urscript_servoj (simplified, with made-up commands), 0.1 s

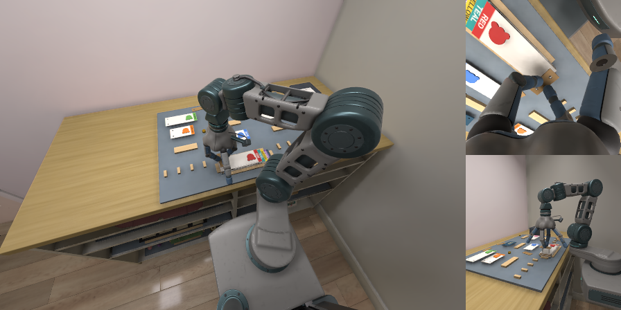R joints 24 -66 -22 129 0 74 -48, 375 79 1043, 0 0 -100, 0 100 0, 7, tips 0 -14 157, 111 0 148, 0 13 158, -112 0 148. Torso joints 582. Base. Head -17 53. Camera 11 142 1545, 58 -17 -80, -29 -96 0
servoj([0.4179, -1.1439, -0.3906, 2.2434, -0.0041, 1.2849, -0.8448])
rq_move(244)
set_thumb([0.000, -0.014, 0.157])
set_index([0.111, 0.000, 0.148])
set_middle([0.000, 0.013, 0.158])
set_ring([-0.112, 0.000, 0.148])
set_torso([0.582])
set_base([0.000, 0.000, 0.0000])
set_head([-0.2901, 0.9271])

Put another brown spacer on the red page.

servoj([0.4184, -1.1451, -0.3868, 2.2605, -0.0035, 1.2638, -0.8449])
rq_move(255)
set_thumb([0.000, -0.011, 0.156])
set_middle([0.000, 0.007, 0.155])
set_ring([-0.112, 0.000, 0.147])
set_base([0.000, 0.000, -0.0001])
